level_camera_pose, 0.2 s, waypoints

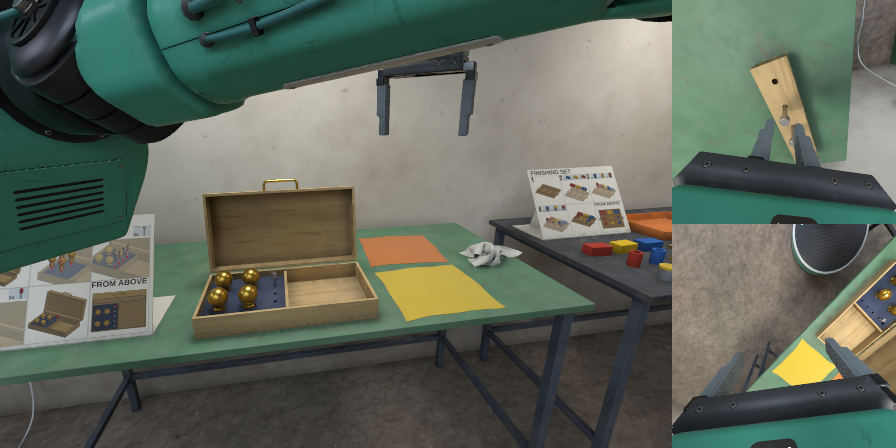R 129 17 527, 0 100 0, -87 0 50, 110. L -843 385 1050, 5 98 21, -97 -1 25, 27. Base. Camera 494, -1 30 95, 100 2 0
R532504382500600500413500550110 L289596512505598521403499525027 B500500500

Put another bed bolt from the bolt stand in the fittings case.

L289603514504598520403499525027
